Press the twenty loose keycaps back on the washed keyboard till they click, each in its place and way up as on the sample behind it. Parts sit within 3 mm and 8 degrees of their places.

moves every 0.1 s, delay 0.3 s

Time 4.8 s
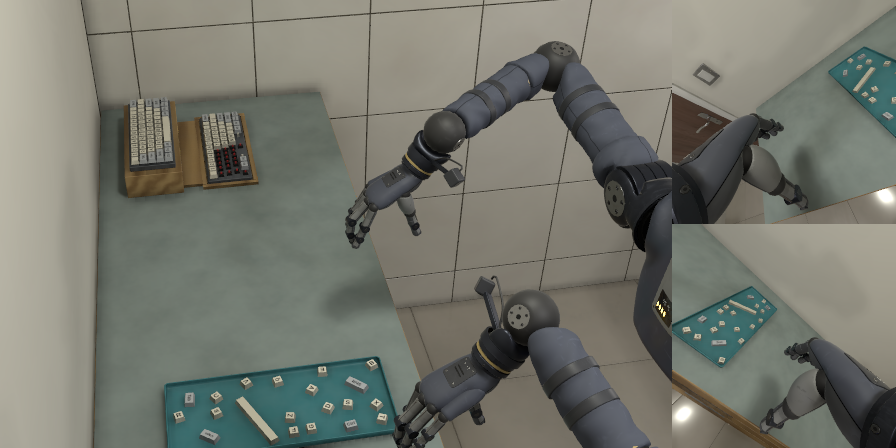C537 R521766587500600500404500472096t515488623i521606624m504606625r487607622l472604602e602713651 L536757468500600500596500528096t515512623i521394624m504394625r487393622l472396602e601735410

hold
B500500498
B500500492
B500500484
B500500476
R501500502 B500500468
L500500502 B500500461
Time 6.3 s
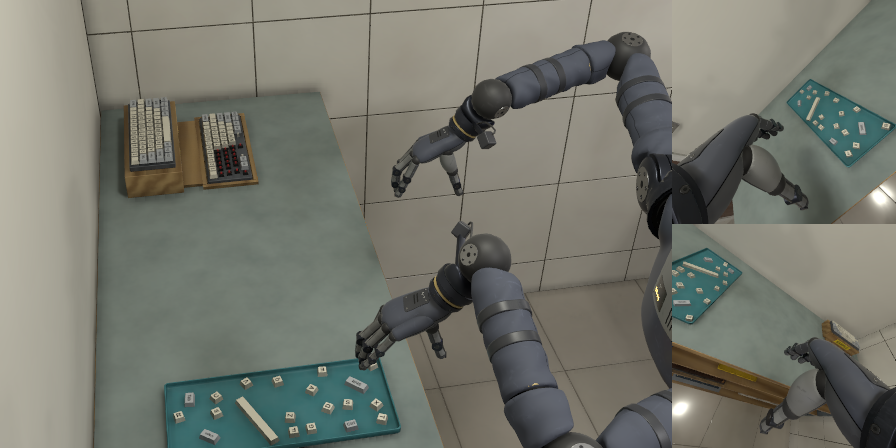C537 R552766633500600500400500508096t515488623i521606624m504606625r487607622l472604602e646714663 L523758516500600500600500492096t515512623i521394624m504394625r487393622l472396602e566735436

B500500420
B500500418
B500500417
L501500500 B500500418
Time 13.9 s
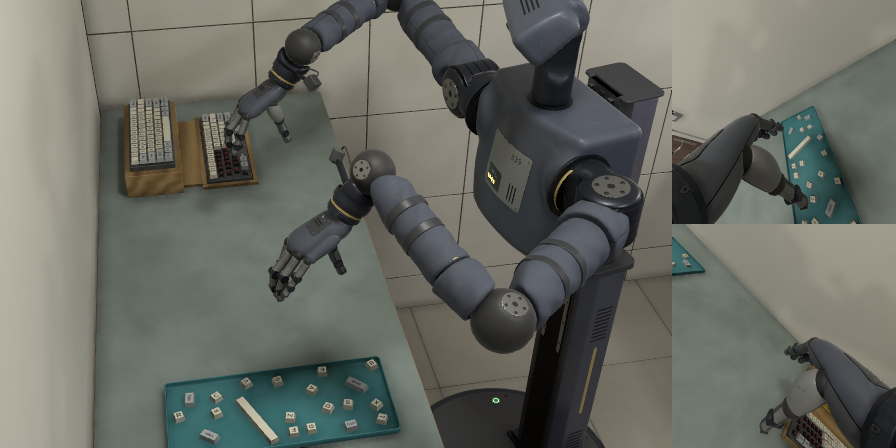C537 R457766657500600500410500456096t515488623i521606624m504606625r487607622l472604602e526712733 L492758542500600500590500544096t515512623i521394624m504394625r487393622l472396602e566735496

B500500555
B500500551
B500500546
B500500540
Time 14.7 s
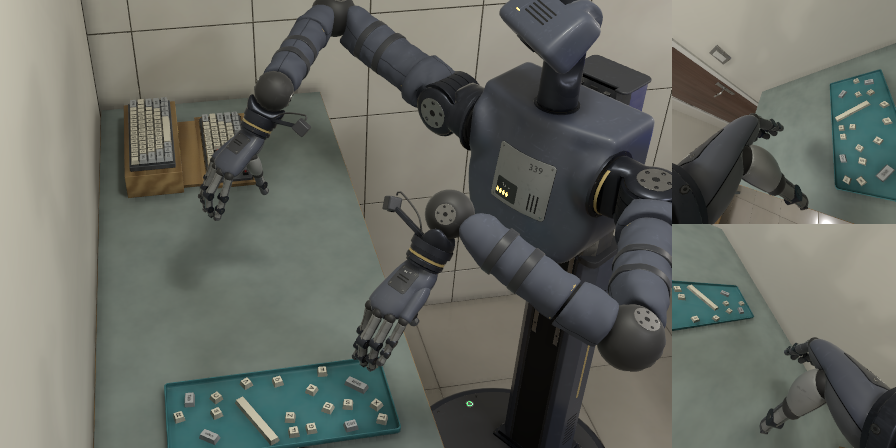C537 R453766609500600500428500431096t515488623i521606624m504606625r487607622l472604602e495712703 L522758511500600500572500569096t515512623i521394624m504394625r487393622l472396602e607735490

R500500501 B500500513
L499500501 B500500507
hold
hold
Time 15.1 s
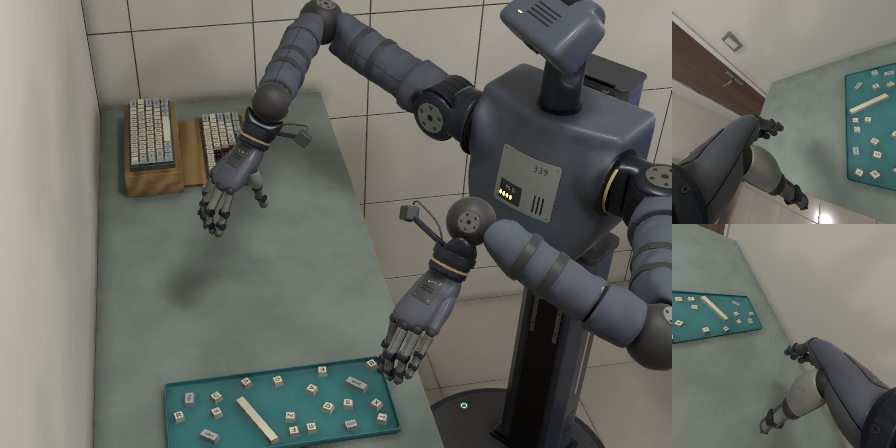C537 R454766600500600500432500426096t515488623i521606624m504606625r487607622l472604602e490712697 L528757506500600500568500574096t515512623i521394624m504394625r487393622l472396602e615735490

R500500501
hold
L501500500
hold
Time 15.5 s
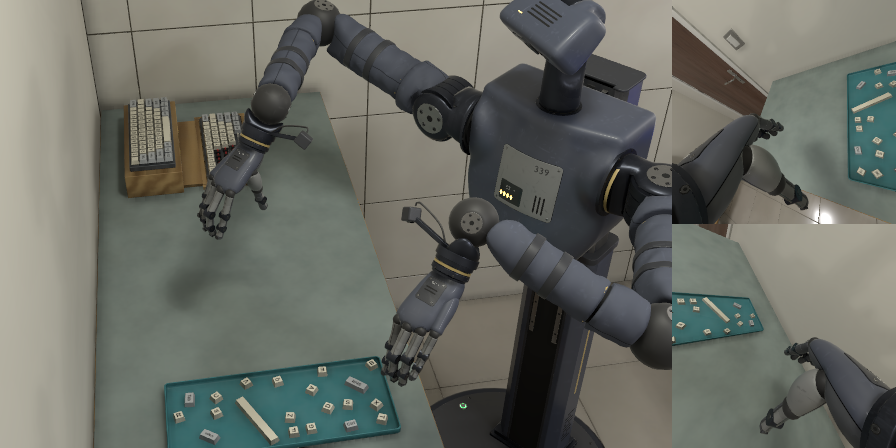C537 R454766600500600500433500426096t515488623i521606624m504606625r487607622l472604602e490713696 L529757506500600500567500574096t515512623i521394624m504394625r487393622l472396602e615735490

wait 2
R500504500e500505500 L500504500e500504500
R500512500e500512500 L500512500e500512500
R500518500e500518500 L500518500e500518500
R500518500e500518500 L500518500e500518500
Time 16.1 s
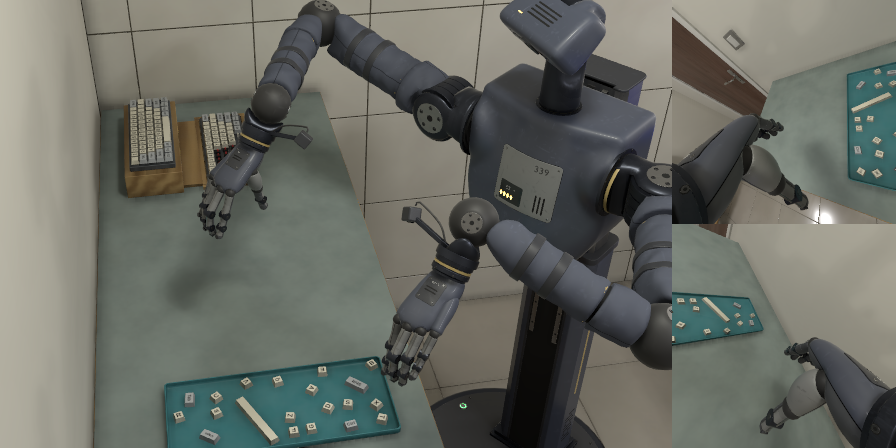C537 R454766600500600500433500426096t515488623i521606624m504606625r487607622l472604602e490714696 L529758506500600500568500574096t515512623i521394624m504394625r487393622l472396602e615736490

R500512500e500513500 L500512500e500513500
hold
hold
hold
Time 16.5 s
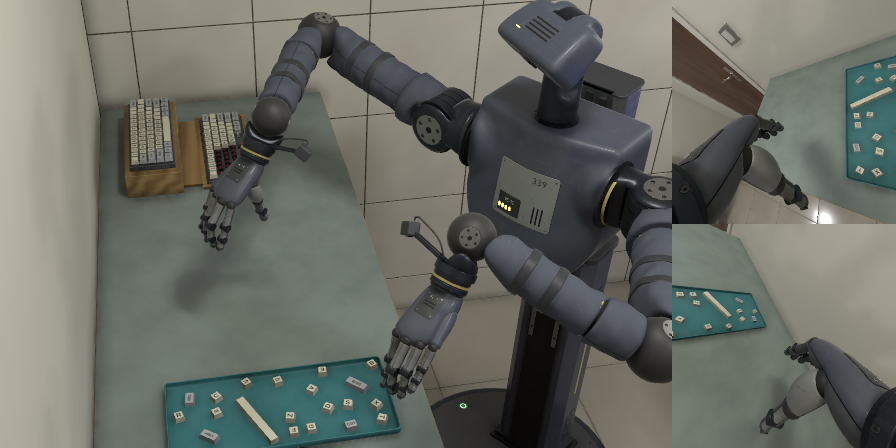C537 R454774600500600500433500426096t515488623i521606624m504606625r487607622l472604602e490721697 L529765506500600500567500574096t515512623i521394624m504394625r487393622l472396602e615743490

L500501500
hold
hold
Ri499500500m500490500r500497501
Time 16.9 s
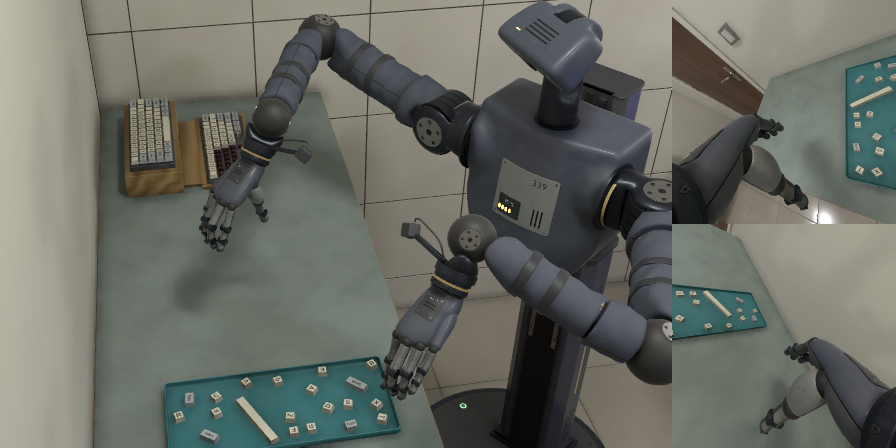C537 R454773600500600500433500426096t515488623i521606624m504606625r487607622l472604602e490721696 L529765506500600500567500574096t515512623i521394624m504394625r487393622l472396602e615743490

Ri497500500m500466493r500476499l501488505
Ri495500500m501446471r501442481l505457504
Ri495500500m502453457r502441455l507438480
Rm501475463r503465451l505452456
Rl502481460
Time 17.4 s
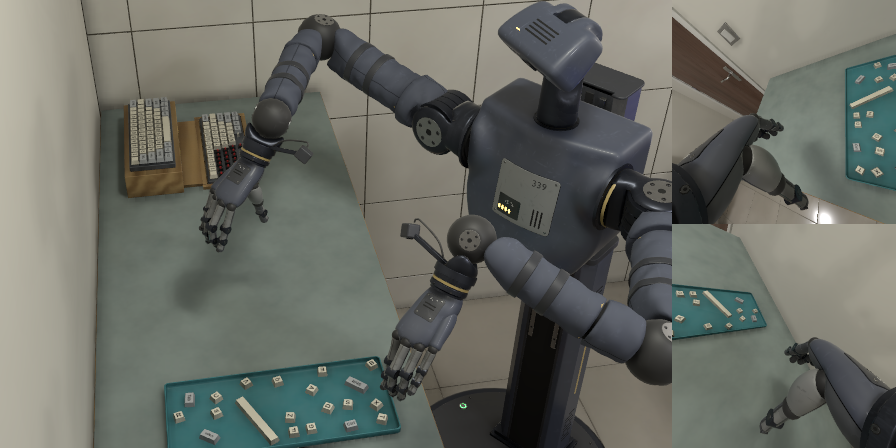C537 R454774600500600500433500426090t515488623i519606624m504580621r487589622l473596606e490721696 L529765506500600500567500574096t515512623i521394624m504394625r487393622l472396602e615743490

Rm501498493l501499477
Rm501500495l501500495
Rm500500496r500500496l500500496
Rr500501496l500500498
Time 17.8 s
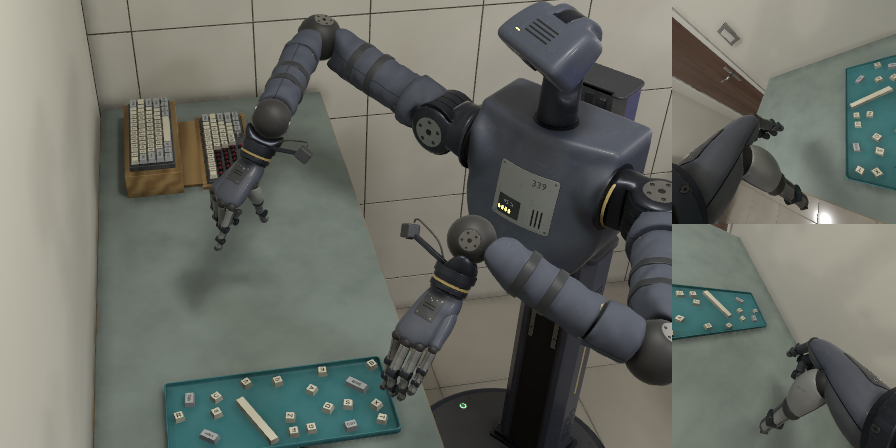C537 R454774600500600500433500426072t515488623i515605624m506544579r490540571l478538566e490721696 L529765506500600500567500574096t515512623i521394624m504394625r487393622l472396602e615743490

Rl500501498
Rr500500499
hold
hold
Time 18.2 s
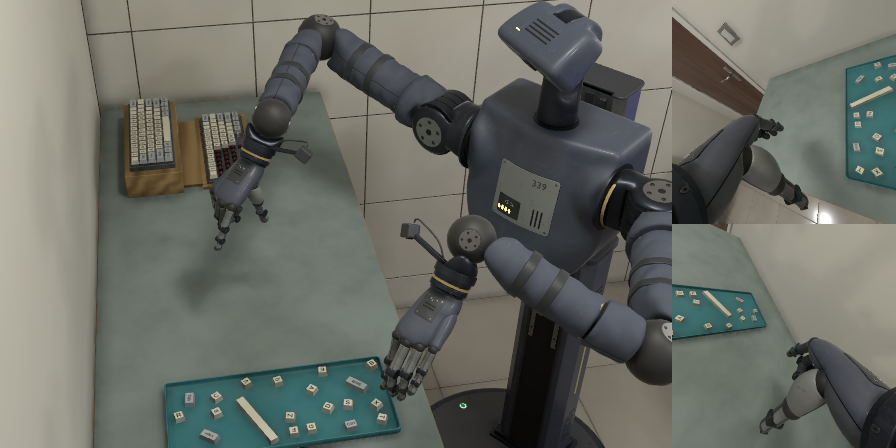C537 R454774600500600500433500426072t515488623i515605624m506544574r490541566l479539560e490721696 L529765506500600500567500574096t515512623i521394624m504394625r487393622l472396602e615743490

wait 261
R504505493500497500500t500502500i500496501 L508500496
R509511485500494500500t500510501i500484501 L517500493
R516516475500491500500t500513501i500483497 L523500490
R521521466500488501500t500513498i500487492 L526500488
R523525461500486500500t500512492i501488483 L528500487
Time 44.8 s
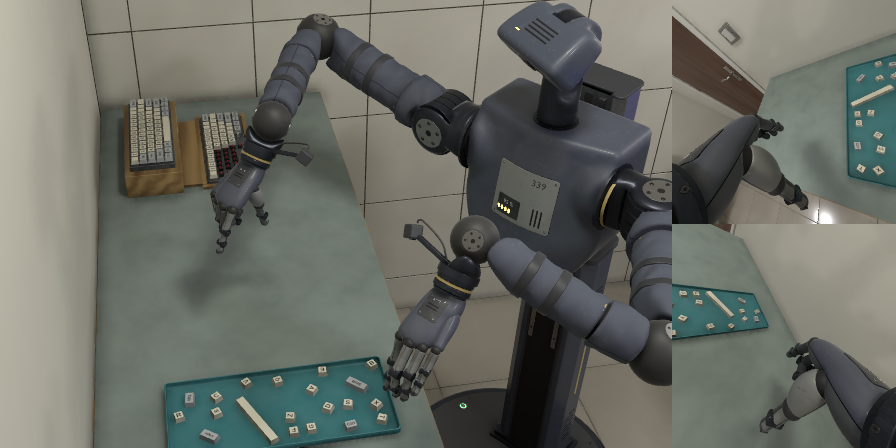C537 R456776597500600500436500423064t515492624i515598625m506544574r490540566l479539560e489719694 L532765504500600500567500574096t515512623i521394624m504394625r487393622l472396602e618743489

R523527460499486500500t500514484i501489487 L530500486
R523527460499485500500t500510485i501490492 L532500486
R524527460499485500500t501511490i501490498 L533500485
R524527460499485500500t502511497i501495500 L535500485
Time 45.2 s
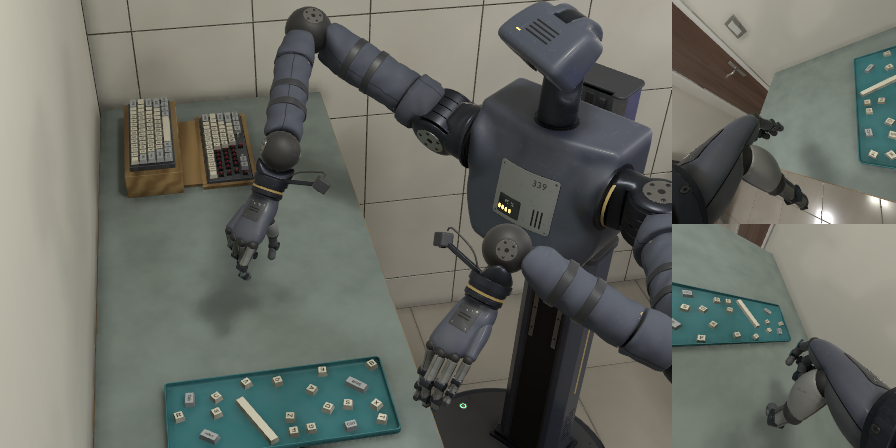C537 R466788579500600501455500411032t516513613i516576608m506544574r490540566l479539560e483708677 L546765498500600500567500574096t515512623i521394624m504394625r487393622l472396602e632745488

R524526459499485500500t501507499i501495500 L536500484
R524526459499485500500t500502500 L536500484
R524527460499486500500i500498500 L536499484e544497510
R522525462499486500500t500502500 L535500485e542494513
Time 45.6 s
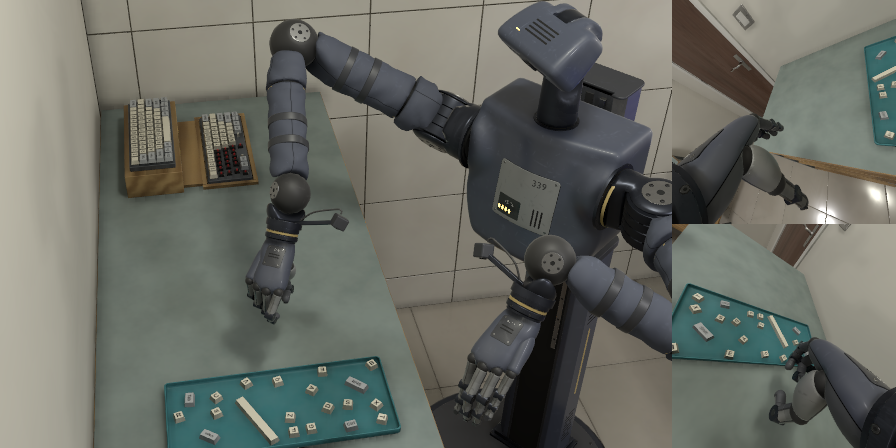C537 R476799563500600501474500404018t517523607i517569608m506543574r490540566l479539560e477707654 L559766492500600500567500574096t515512623i521394624m504394625r487393622l472396602e649746489

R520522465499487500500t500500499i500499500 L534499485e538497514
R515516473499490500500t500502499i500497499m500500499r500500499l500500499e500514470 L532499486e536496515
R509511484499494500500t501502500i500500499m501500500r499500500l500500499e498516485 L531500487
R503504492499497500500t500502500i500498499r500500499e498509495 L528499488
